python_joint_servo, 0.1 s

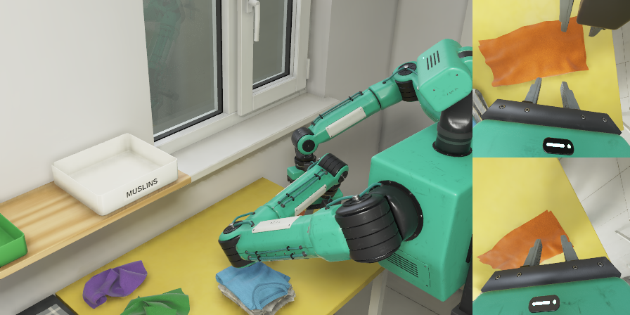R joints 95 30 -120 94 100 -65 -98, 576 -151 852, -12 1 -99, -39 -92 4, 40. L joints 57 7 -79 103 45 -102 64, 481 -81 857, 24 1 -97, -38 -92 -10, 40. Torso joints 650. Base. Camera -458 1077 1907, 65 -58 -49, -67 -75 0
right.servo_j([1.666, 0.516, -2.102, 1.639, 1.745, -1.133, -1.702])
right.gripper.move(0.040)
left.servo_j([0.994, 0.129, -1.387, 1.803, 0.777, -1.778, 1.112])
left.gripper.move(0.040)
torso.move(0.650)
base.move(0.000, 0.000, 0.000)

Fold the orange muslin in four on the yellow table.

right.servo_j([1.642, 0.507, -2.086, 1.600, 1.757, -1.147, -1.826])
left.servo_j([0.976, 0.089, -1.375, 1.752, 0.757, -1.781, 1.180])
